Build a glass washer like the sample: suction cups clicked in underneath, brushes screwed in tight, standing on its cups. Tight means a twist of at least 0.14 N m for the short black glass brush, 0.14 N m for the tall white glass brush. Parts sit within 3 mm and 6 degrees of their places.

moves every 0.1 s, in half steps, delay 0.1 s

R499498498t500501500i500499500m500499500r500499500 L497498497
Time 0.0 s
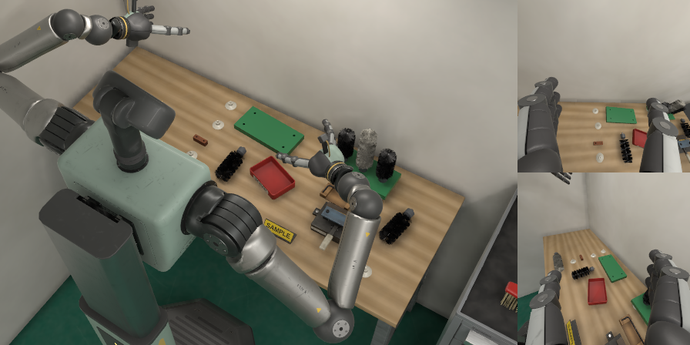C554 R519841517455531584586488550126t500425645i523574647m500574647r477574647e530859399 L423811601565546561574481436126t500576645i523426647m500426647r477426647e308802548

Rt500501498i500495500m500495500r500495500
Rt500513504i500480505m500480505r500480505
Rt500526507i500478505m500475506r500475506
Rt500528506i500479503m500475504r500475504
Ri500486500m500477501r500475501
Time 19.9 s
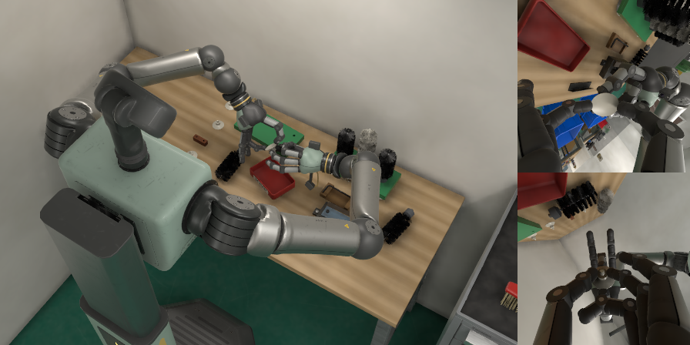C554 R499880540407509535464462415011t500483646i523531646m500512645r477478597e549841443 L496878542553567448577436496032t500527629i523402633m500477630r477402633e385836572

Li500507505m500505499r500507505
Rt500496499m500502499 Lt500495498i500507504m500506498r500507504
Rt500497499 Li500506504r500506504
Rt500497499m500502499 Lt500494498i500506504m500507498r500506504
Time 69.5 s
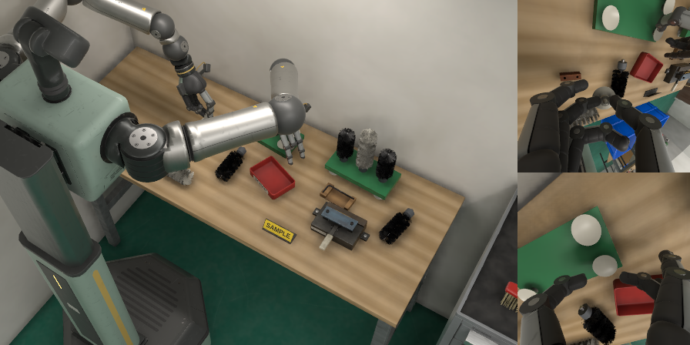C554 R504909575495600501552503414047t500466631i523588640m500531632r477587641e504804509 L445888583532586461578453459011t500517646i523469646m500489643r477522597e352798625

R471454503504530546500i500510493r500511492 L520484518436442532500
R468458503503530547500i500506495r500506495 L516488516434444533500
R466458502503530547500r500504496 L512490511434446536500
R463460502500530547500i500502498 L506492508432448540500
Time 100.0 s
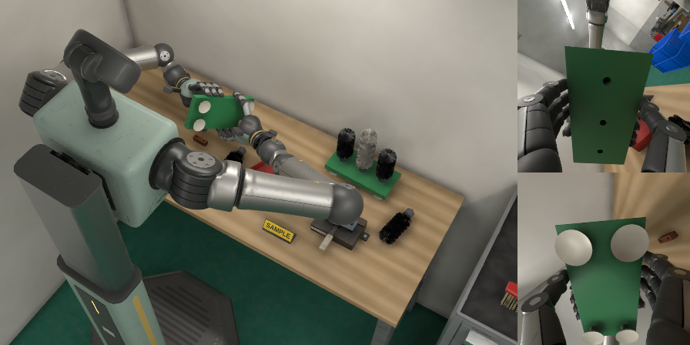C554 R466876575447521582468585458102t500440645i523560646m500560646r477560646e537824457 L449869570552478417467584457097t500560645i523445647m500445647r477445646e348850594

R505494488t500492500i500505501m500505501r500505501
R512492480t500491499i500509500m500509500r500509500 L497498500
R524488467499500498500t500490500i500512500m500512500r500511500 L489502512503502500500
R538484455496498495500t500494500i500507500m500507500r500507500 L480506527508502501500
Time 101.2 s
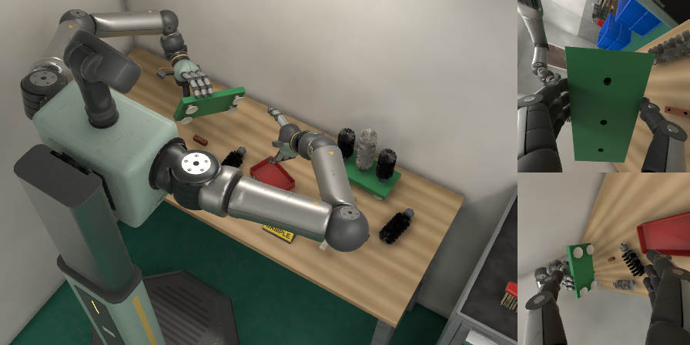C554 R502872547460564565516575436124t500428645i523570647m500570646r477570646e534804428 L439878586536530411462591515097t500561645i523446647m500446647r477446647e355819608

R586518444478490458500 L478518526547518500500
R587520446477490459500 L478518526547520500500
R586524447477488459500 L478518526547520500500
R586528447478488458500 L479520528547520500500i500526499m500526499r500526499
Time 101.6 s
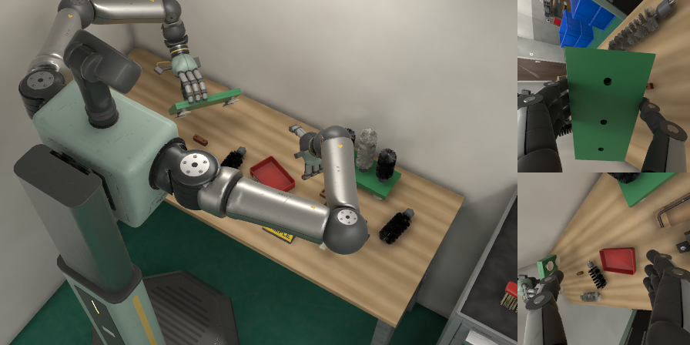C554 R521876535479583551541555427124t500428645i523570647m500570646r477570646e533801425 L434883592523560423466579551097t500561645i523446647m500446647r477446647e357807610

R585532445480490460500 L479522525545520501500
R586534444478490461500 L479522525545522501500
R585536445478492461500 L478524524545522501500
R583538447481492461500e505498509 L481524524545522501500
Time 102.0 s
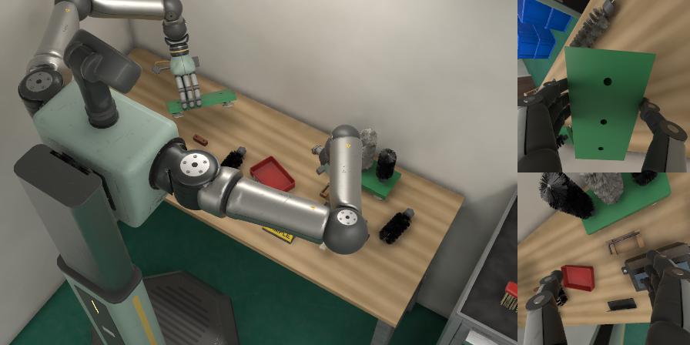C554 R541884523501593536559529425124t500428645i523570647m500570646r477570646e533801425 L430890598511583445476556579098t500561645i523446647m500446647r477446647e357800611

R583540447481490464500 L481526524545522501500
R583540447482492466500 L479528522544522503500
R583544444482492466500 L478534521544524505500
R586542444483492464500 L481536521544522505500
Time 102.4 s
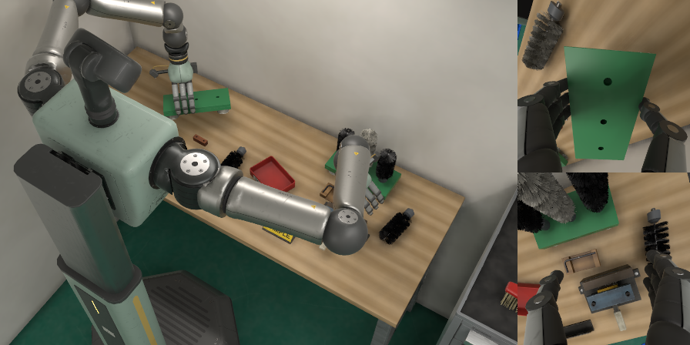C554 R560893511524594524568501427124t500428645i523570647m500570646r477570646e533801424 L425897604502597474490526596097t500561645i523446647m500446647r477446647e357795610

R586540444485492466500 L481546521538520505500
R581536444486494470500 L483552520529516504500
R564526455489496478500 L486546514518510503500
R541514471493496485500 L492532506
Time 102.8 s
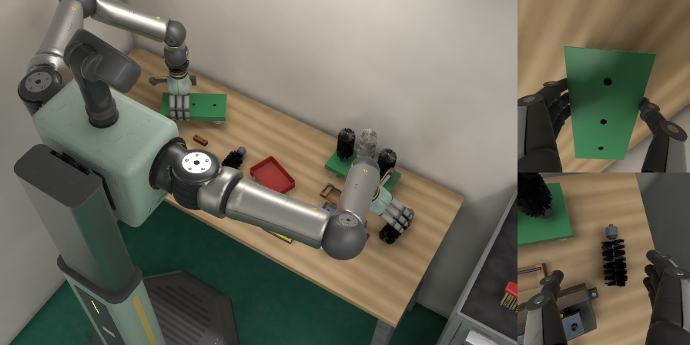C554 R579902499544589515569477432124t500428645i523570647m500570646r477570646e532803423 L422908609496600500503500600097t500561645i523446647m500446647r477446647e361797610

R518506485 L494518502
hold
hold
hold
hold
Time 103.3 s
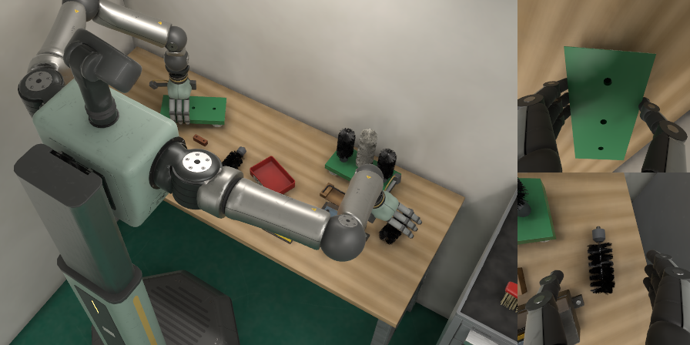C554 R584903497548587514569472433124t500428645i523570647m500570646r477570646e532804422 L421912610496600501504499600097t500561645i523445647m500446647r477446647e362800610

hold
L497494500
R494496502 L498494501
L498494501
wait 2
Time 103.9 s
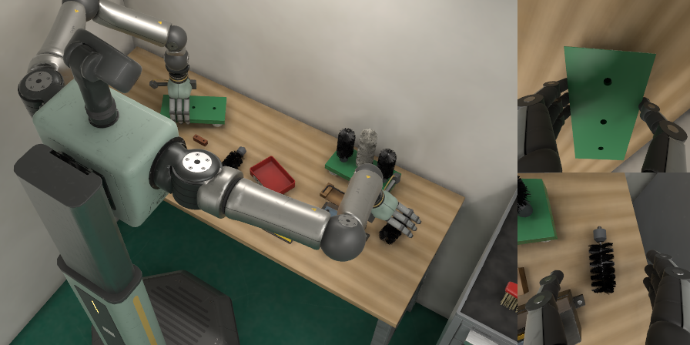C554 R583903497548587514569473433124t500428645i523570647m500570646r477570646e532804422 L422912610496600501504499600097t500561645i523445647m500446647r477446647e362799610

Rt500503500i500497500m500496500r500496500 L496498498499500496500
Rt500506500i500493500m500493500r500493500 L496502498499500493500
Rt500509500i500491500m500490500r500490500 L494506499500500490500
Rt500510500i500490500m500490500r500490500 L497506500499500493500
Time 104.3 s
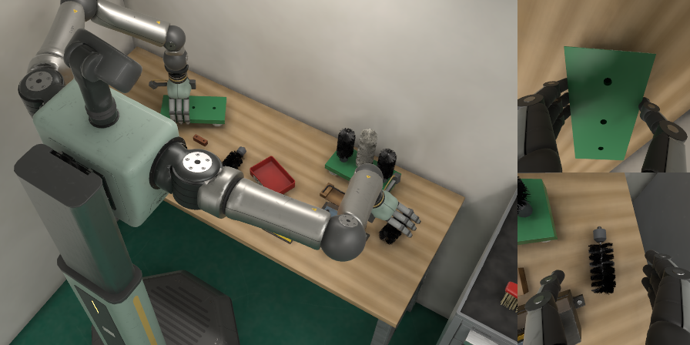C554 R583903497548587514569473433117t500431645i523566647m500566647r477566647e532804422 L422912610498600501504499600097t500561645i523445647m500446647r477446647e360800610

Rt500509500i500490500m500490500r500490500 L497506500
R499498498t500507500i500489500m500489500r500489500 L499506498
Rt500506500i500489500m500489500r500489500 L499506498
Rt500507499i500489500m500489500r500488500 L499504498
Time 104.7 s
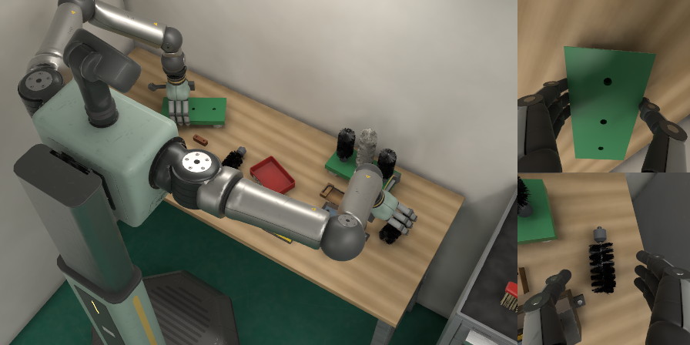C554 R583903497548587514569473433094t500441646i523554647m500553647r477554647e532804422 L421915610500600500504500600097t500561645i523445647m500446647r477446647e359801610

Rt500508499i500495500m500495500r500495500 L497504500
Rt500508499i500495500m500496500r500495500 L497504500
Rt500509500 L497506500
Rt500503501i500496500m500496500r500496500 L497510500
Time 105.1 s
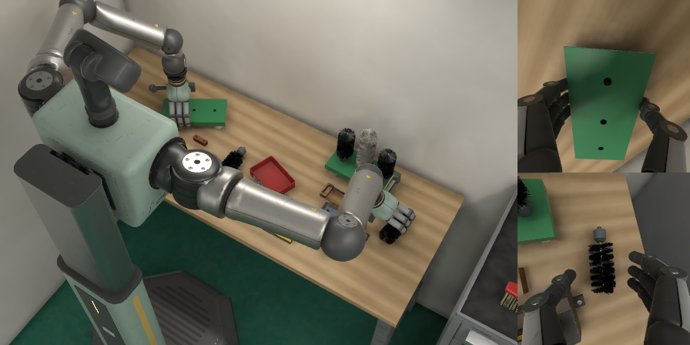C554 R583903497548587514569473433078t500449645i523545647m500544647r477544647e532804422 L422916610500600500504500600097t500561645i523445646m500445647r477446647e359802610

Rt500517499i500488499m500488499r500489499 L497498500
Rt500501500i500499500m500499500r500500501
Rt500501499i500502500r500503500
Rt500514498i500497500m500497500r500497500
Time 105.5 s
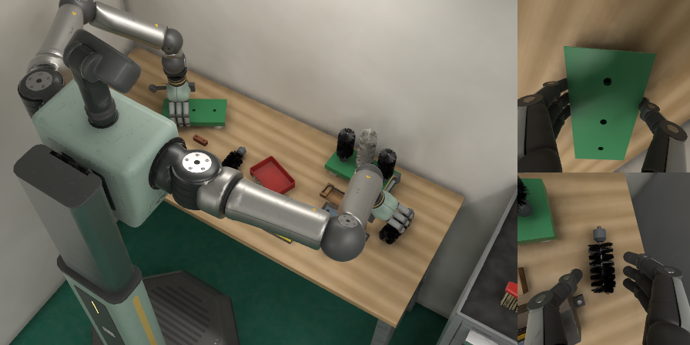C554 R583903497548587514569473433060t500459645i523537646m500537646r477537646e532804422 L422916610500600500504500600097t500560645i523445646m500445647r477445647e359802610

Rt500531492i500486498m500486498r500485497
Rt500540486i500480496m500480496r500479496
Rt500490502i500504501m500504501r500504501
Rt500474505i500514502m500514502r500515502
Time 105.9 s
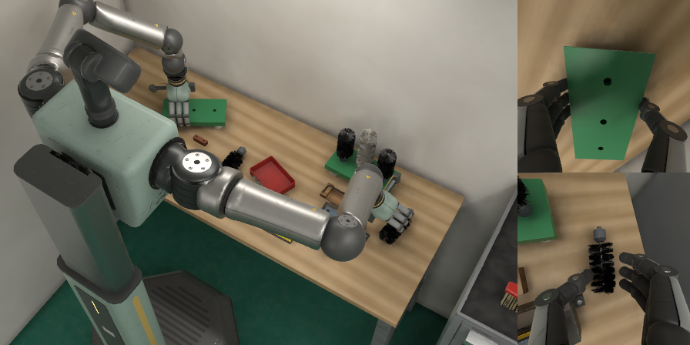C554 R583903497548587514569473433028t500482640i523528645m500528645r477527645e532804422 L422916610500600500504500600097t500560645i523445646m500445647r477445647e359802610

Ri500516502m500516502
Rr500508500
hold
Rt500497500
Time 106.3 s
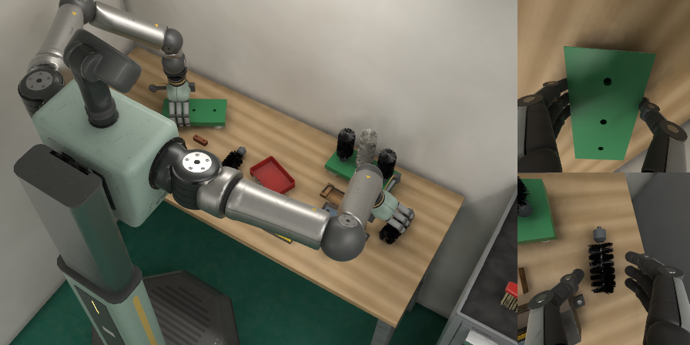C554 R583903497548587514569473433064t500459645i523541647m500541647r477541647e532804422 L422916610500600500504500600097t500560645i523445646m500445647r477445647e359802610

R499500498 L497500500t500468500i500517500m500517500r500517500
R506512495 Lt500492501i500504500m500504500r500504500
R513526494 Lt500501500i500499500m500499500r500499500
R512532498
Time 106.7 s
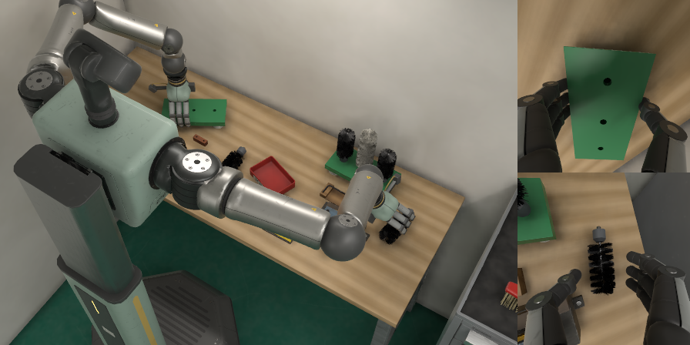C554 R584904496548587514569473433067t500457645i523542647m500542647r477542647e532804422 L422916610500600500504500600099t500561645i523445646m500445646r477445646e359802610

R507532505500500497500 Lt500501500
R502530506 L497498500i500500501m500500501r500499500
R502524506 L496494498t500503500i500497500m500497500r500497500
R503518503500500500500 L497484497t500506500i500493500m500492500r500492500
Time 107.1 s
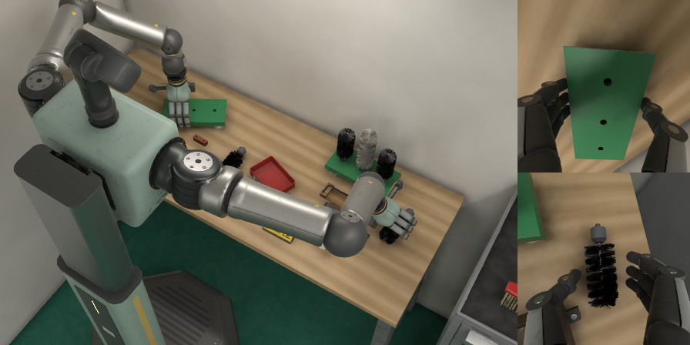C554 R587912497548586514569472433067t500457645i523542647m500542647r477542647e534806426 L422916610501600500504500600103t500563645i523443646m500443647r477443646e359803610

R500510500 L499472496t500507500i500491500m500490500r500490500
R497504500 L504456492499504498500i500492500m500491500r500492500
L509446482500516497500t500502500m500496500
L519440466501542494500
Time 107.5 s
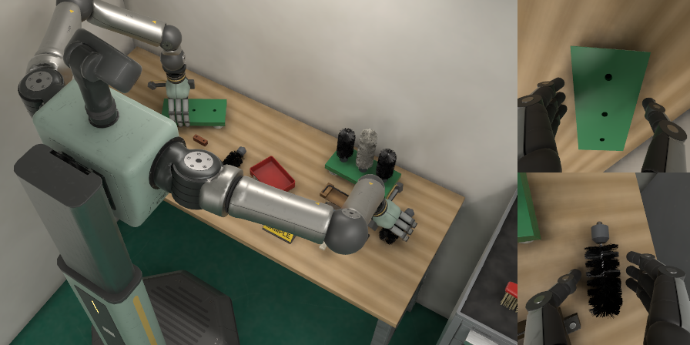C554 R587915498548587514569472433067t500457645i523542647m500542647r477542647e534807428 L422910609501600500505500600119t500570644i523434646m500433647r477433646e357799611

L527440451501566492500
L532450442502576490500e513464497
L535466439502578490500e523470496
L539478437502578490500
